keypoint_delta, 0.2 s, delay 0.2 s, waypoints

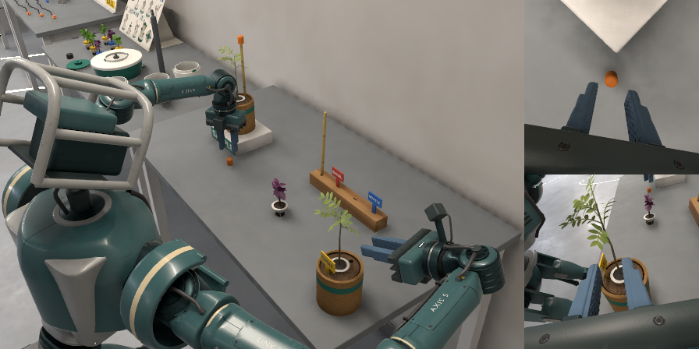R 172 673 725, -68 33 66, 71 5 70, 24. L -145 810 1335, -1 100 0, 89 1 -46, 32. Base. Camera 1675, -3 57 82, 100 5 0

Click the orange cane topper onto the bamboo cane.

R500500500500501500500501500 L499542499498500504506500500 B500500500
